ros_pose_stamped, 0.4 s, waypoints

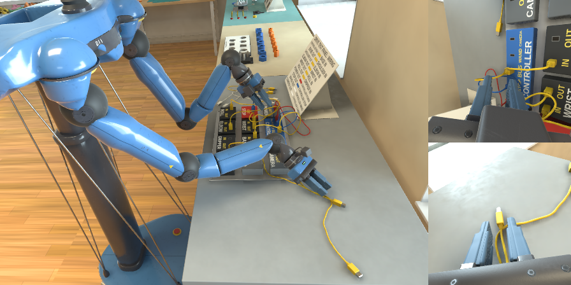R 734 -117 48, 71 -49 -50, -57 -82 0, 25. L 556 209 191, 57 -14 -81, -78 21 -59, 25. Base. Camera 489 -848 807, -12 79 -60, 99 8 -9
right_pose: {position: {x: 0.7341, y: -0.1166, z: 0.0478}, orientation: {x: 0.826, y: -0.260, z: 0.478, w: 0.148}}
right_gripper: {position: 0.0247}
left_pose: {position: {x: 0.5556, y: 0.2090, z: 0.1909}, orientation: {x: -0.580, y: 0.754, z: -0.242, w: 0.191}}
left_gripper: {position: 0.0247}
base: {forward: 0.0000, left: 0.0000, turn_left: 0.000}

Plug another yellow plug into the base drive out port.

right_pose: {position: {x: 0.7678, y: -0.1393, z: 0.0217}, orientation: {x: 0.827, y: -0.258, z: 0.476, w: 0.152}}
left_pose: {position: {x: 0.5559, y: 0.2090, z: 0.1909}, orientation: {x: -0.580, y: 0.754, z: -0.242, w: 0.191}}
base: {forward: 0.0000, left: -0.0001, turn_left: 0.000}
